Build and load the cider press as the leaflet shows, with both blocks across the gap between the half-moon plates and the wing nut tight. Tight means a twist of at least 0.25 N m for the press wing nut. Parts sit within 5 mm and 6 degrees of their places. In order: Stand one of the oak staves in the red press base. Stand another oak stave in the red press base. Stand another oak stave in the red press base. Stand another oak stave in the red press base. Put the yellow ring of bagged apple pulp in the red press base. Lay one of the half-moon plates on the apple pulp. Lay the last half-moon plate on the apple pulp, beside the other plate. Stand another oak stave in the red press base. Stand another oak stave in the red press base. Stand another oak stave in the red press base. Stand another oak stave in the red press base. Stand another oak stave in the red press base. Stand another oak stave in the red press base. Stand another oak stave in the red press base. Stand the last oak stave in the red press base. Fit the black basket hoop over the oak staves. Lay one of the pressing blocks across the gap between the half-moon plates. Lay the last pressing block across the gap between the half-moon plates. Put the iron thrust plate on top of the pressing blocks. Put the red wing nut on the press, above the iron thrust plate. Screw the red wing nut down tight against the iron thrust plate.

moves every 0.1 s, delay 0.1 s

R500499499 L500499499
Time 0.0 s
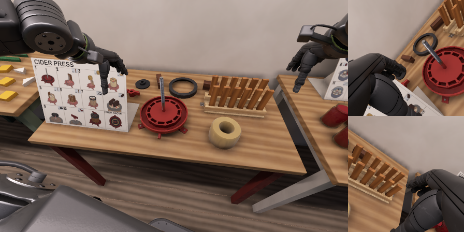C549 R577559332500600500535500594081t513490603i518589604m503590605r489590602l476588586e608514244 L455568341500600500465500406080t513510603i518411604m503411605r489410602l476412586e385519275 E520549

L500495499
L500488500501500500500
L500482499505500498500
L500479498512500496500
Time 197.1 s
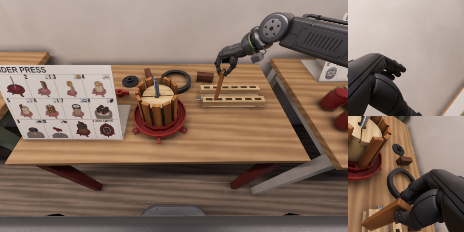C554 R538590360500600500413500548008t513527604i521547606m506548605r491536547l481535542e602541291 L397541330527579555466562429080t513510603i518411604m503410605r489410602l476412586e370546221 E500554

R430499468500463501500e468503526
R430501470500465501500
R433504474500470501500
R440507480499478501500
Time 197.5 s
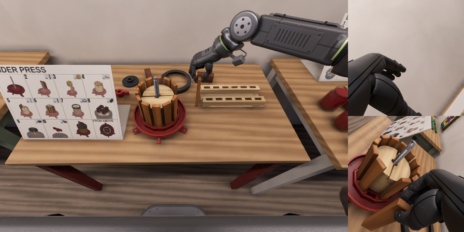C554 R515590351500600501401500511008t513527604i521547606m506548605r491536547l481535542e592542299 L397541330527579555466562429080t513510603i518411604m503410605r489410602l476412586e370546221 E500554

R454509487499487501500
R470508493
R485505496
hold
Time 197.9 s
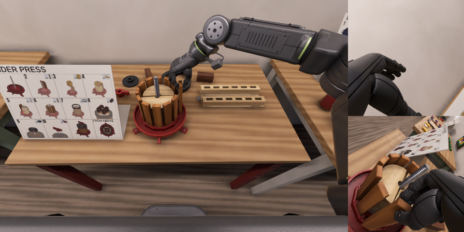C554 R502593348500600499400500500008t513527604i521547606m506548605r491536547l481535542e584544304 L397541330527579555466562429080t513510603i518411604m503410605r489410602l476412586e370546221 E500554

R499501499
Rt503513496i497492497
hold
hold
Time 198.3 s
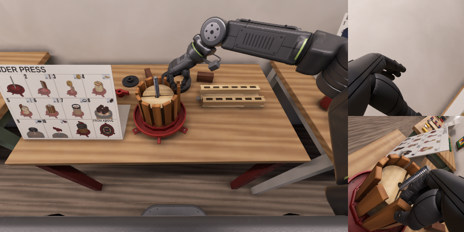C554 R502594348499600500400499500008t513527604i520547606m506548605r491536547l481535542e583544304 L397541330527579555466562429080t513510603i518411604m503410605r489410602l476412586e370546221 E500554

R500500499501501501500
R498500499501502501500e498497501
R496501499501504501500
R495502499500504501500
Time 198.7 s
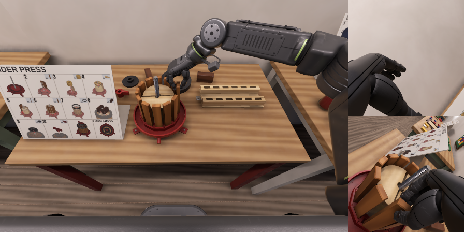C554 R501594348498600500400498502008t514527604i519547606m506547605r491536547l481535542e583544304 L397541330527579555466562429080t513510603i518411604m503410605r489410602l476412586e370546221 E500554

R496503499500503501500
R498503499500502501500
R500504499
R501505499
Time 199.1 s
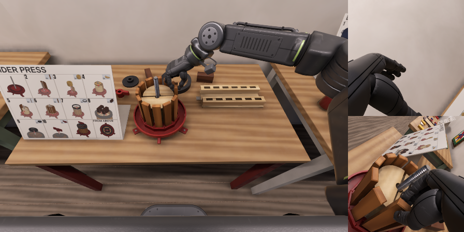C554 R500596348498600500400498505007t514527604i519547606m506547605r491536547l481535542e583544304 L397541330527579555466562429080t513510603i518411604m503410605r489410602l476412586e370546221 E500554

R502506499
R502507499500500501500
R501499499500500500500
R500497500
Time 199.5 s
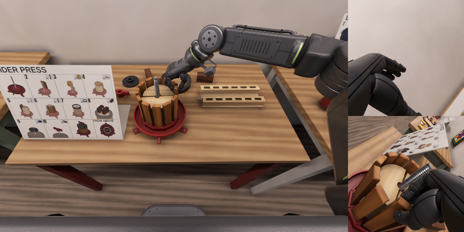C554 R500597348497600500400497505007t515527604i519547606m506547605r491536547l481535542e583545305 L397541330527579555466562429080t513510603i518411604m503410605r489410602l476412586e370546221 E500554

Rt500513496i499492497
hold
hold
hold
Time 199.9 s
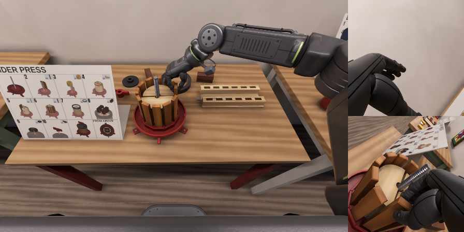C554 R499596348498600500400498505007t514527604i520547606m506547605r491536547l481535542e583545304 L397541330527579555466562429080t513510603i518411604m503410605r489410602l476412586e370546221 E500554

R501496499500500501500
R501494499
hold
Rt499513496
hold
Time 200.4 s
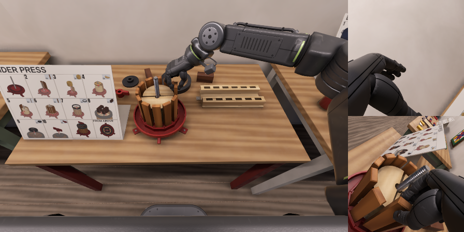C554 R499595348497600500400497505007t514527604i520547606m506547605r491536547l481535542e583544304 L397541330527579555466562429080t513510603i518411604m503410605r489410602l476412586e370546221 E500554

hold
hold
R503500497500498500500
R504500496500495500500
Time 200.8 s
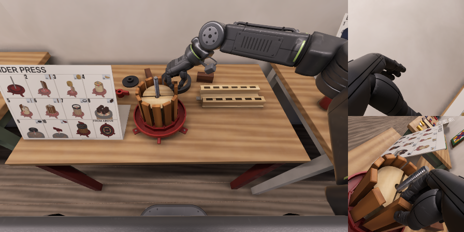C554 R499595348497600500400497505008t513527604i520546606m506548605r491536547l481535542e583544304 L397541330527579555466562429080t513510603i518411604m503410605r489410602l476412586e370546221 E500554

R504502496
R503503497
R502505498
R501505499
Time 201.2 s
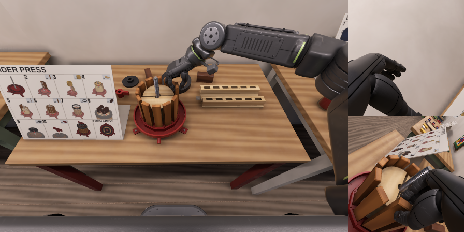C554 R500596347497600500400497501008t513527604i520546606m506548605r491536547l481535542e583546304 L397541330527579555466562429080t513510603i518411604m503410605r489410602l476412586e370546221 E500554

R501506500499500500500
R501506500
R501506500
R501507501499500501500
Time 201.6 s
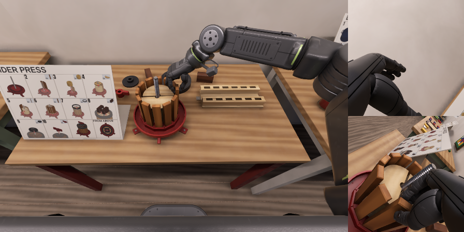C554 R500598347497600499400497501007t513527604i520547606m506548605r491536547l481535542e583547304 L397541330527579555466562429080t513510603i518411604m503410605r489410602l476412586e370546221 E500554

R501507501
R502507501499500501500
R502506500
R501506499
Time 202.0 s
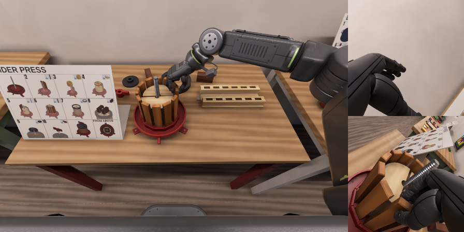C554 R500600348496600498400496501007t513527604i520547606m506548605r491536547l481535542e583549305 L397541330527579555466562429080t513510603i518411604m503410605r489410602l476412586e370546221 E500554

R501504499
hold
R501501499
hold
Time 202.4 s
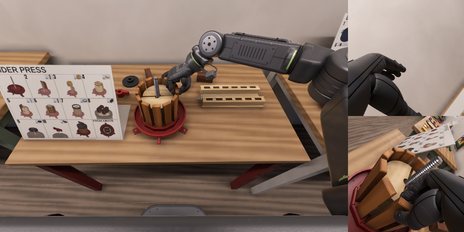C554 R500601348496600498400496501008t513527604i520547606m506548605r491536547l481535542e583550305 L397541330527579555466562429080t513510603i518411604m503410605r489410602l476412586e370546221 E500554

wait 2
R501499499t500507498i499496498m499497498
Rt500501500i500499500m500499500
Rt500499500i500501500m500501500
Rt500499500i500501500m500502500
Rt500498500i500502500m500502500
Rt500498500i500503500m500503500
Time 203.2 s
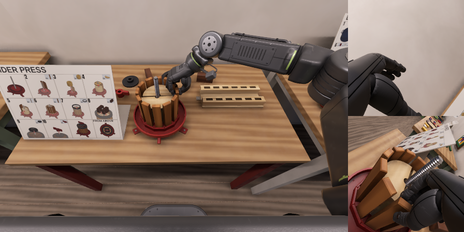C554 R500602348496600498400496501011t513525605i520548606m506549605r491536547l481535542e583550305 L397541330527579555466562429080t513510603i518411604m503410605r489410602l476412586e370546221 E500554

R501499499t500493500i500511500m500509500r500499502l500500501
Rm500509500r500498505l501498504
Rt499497500i500507499r500500504l500499503
R501499499r500500502l501499504
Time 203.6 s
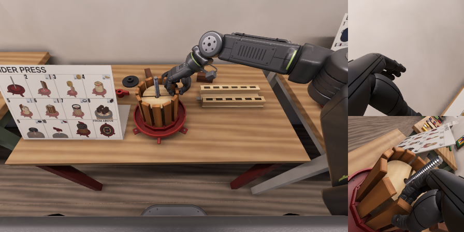C554 R500602348496600498400496501027t513519605i520558606m506558605r491534550l482534545e583550305 L397541330527579555466562429080t513510603i518411604m503410605r489410602l476412586e370546221 E500554

Rr500500502l500500503
hold
Rr500500502
Rr500500502l500500501
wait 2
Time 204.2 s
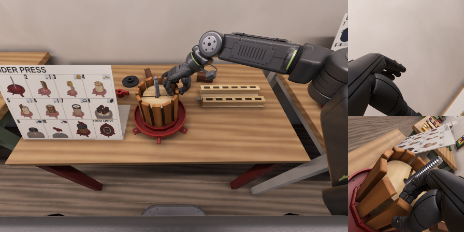C554 R500601348496600498400496501028t513519605i520559605m506560605r491534554l481534549e583550305 L397541330527579555466562429080t513510603i518411604m503410605r489410602l476412586e370546221 E500554

R501494499r500500501
R501484499e498491501
R501470499e499484500
R501455499e499476499
R501448498e498474499
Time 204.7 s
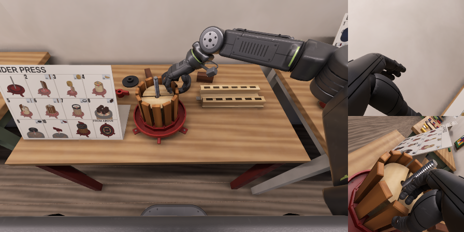C554 R500594348496600498400496501028t512519605i520559605m506560605r491534555l481534549e583545304 L397541330527579555466562429080t513510603i518411604m503410605r489410602l476412586e370546220 E500554

R501452498
R501465498
R501480499
hold
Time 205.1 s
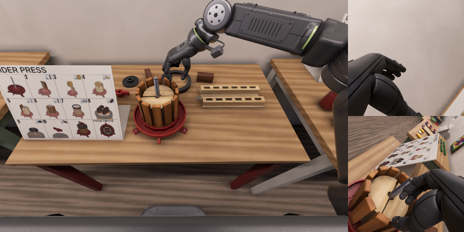C554 R500581348496600498400496501028t512519605i520559605m506560605r491534555l481534549e583539304 L397542330527579555466562429080t513510603i518411604m503410605r489410602l476412586e370546221 E500554

hold
hold
hold
R501499499 B502502500
B510507500
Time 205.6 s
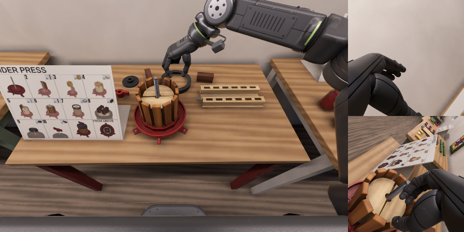C554 R500580348496600498400496501028t512519605i520559605m506560605r491534555l481534549e582539304 L397542330527579556466562429080t513510603i518411604m503410605r489410602l476412586e370546221 E500554

B522515500
B533524500
B542530500
B547534500
